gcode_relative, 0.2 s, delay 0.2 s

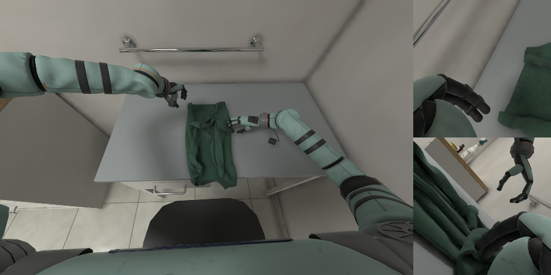R 478 -151 217, 15 45 -88, 28 84 47, 40, tips 13 13 105, 18 66 105, 4 66 106. L 562 80 314, 8 -5 -100, -86 50 -9, 36, tips 13 -15 104, 18 -64 105, 4 -64 105. Base. Head -3 52. Camera 138 -5 732, 51 -3 -86, -5 -100 1

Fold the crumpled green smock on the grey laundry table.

T1 G91 G1 X0.0 Y0.5 Z-0.2 A0.0 B0.0 C0.2 S38.6
T1 M100 (thumb) -0.1 2.5 -0.1
T1 M100 (index) 0.0 -2.1 0.0
T1 M100 (middle) 0.0 -2.5 0.0
T2 G91 G1 X0.0 Y0.0 Z0.0 A0.0 B0.0 C0.0 S35.8
